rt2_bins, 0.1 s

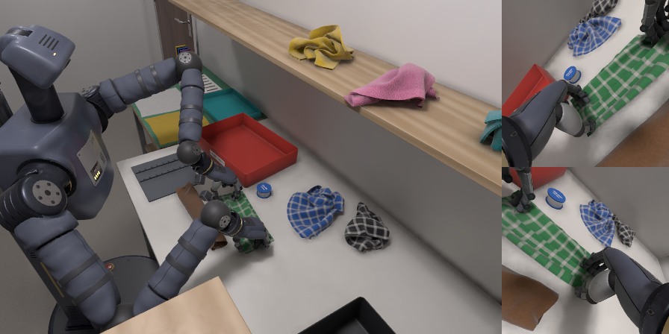R 543 -154 817, 0 0 -100, 89 45 0, 35, tips 15 21 124, 21 72 125, 4 71 125, -12 73 122, -28 75 109. L 482 48 816, 0 0 -100, -99 -16 0, 36, tips 15 -22 124, 24 -72 125, 6 -72 125, -10 -40 66, -22 -39 59. Base. Camera 488 -759 1588, 7 78 -62, 100 -8 1

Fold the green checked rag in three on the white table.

0 128 128 134 128 128 128 162 128 128 128 128 128 128 128 128 128 128 128 128 128 128 128 128 128 134 128 128 128 160 128 128 128 128 128 128 128 128 128 128 128 128 128 128 128 128 128 128
